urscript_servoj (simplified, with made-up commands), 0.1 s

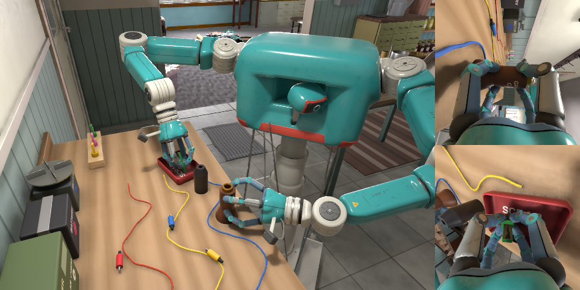R joints 65 84 -68 126 91 -51 -141, 415 -252 31, 24 41 -88, -92 -21 -34, 15, tips 0 -14 122, 14 0 122, 0 14 122, -14 0 123. L joints 68 35 -79 79 8 27 -71, 521 -55 54, 11 -99 -7, 72 3 70, 44, tips 0 29 122, 28 0 123, 0 -28 123, -32 0 122. Torso joints 421. Base. Camera 991 122 521, -77 -35 -53, -42 91 1
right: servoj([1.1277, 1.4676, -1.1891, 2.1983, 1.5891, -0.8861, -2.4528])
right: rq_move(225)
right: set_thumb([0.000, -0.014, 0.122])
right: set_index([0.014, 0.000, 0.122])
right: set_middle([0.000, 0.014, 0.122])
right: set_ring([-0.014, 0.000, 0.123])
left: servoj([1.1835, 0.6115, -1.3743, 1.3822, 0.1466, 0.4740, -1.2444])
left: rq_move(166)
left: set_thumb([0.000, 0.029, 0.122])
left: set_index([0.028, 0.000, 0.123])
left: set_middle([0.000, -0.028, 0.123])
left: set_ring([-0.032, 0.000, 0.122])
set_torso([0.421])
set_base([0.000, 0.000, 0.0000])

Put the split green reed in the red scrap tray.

right: servoj([1.1291, 1.4705, -1.1874, 2.1989, 1.5932, -0.8875, -2.4550])
right: rq_move(217)
right: set_thumb([0.000, -0.017, 0.122])
right: set_index([0.016, 0.000, 0.122])
right: set_middle([0.000, 0.017, 0.122])
right: set_ring([-0.017, 0.000, 0.122])
left: servoj([1.1845, 0.6116, -1.3755, 1.3819, 0.1457, 0.4733, -1.2443])
left: rq_move(197)
left: set_thumb([0.001, -0.001, 0.106])
left: set_index([-0.016, -0.008, 0.091])
left: set_middle([0.008, 0.018, 0.085])
left: set_ring([0.009, -0.010, 0.097])
